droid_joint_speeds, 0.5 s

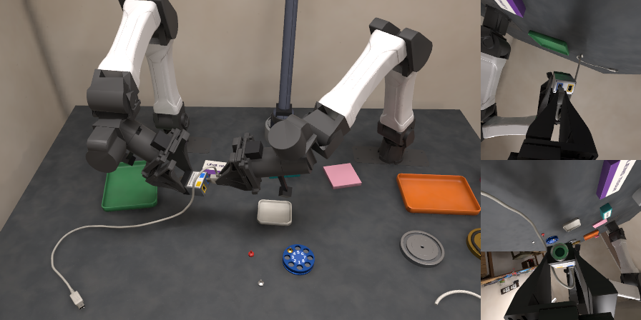R joints -4 2 108 71 39 -77, 330 -211 126, 3 78 -62, -96 21 21, 44. L joints 43 20 104 -6 40 -11, 336 -129 141, -11 -95 -30, 98 -5 -18, 9. Camera 918 -33 725, -74 -7 -67, -9 100 0

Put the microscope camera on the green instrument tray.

[-0.01, 0.00, 0.00, 0.00, 0.02, 0.00, 0.55, -0.03, 0.07, 0.00, -0.14, -0.16, 0.00, 1.00]
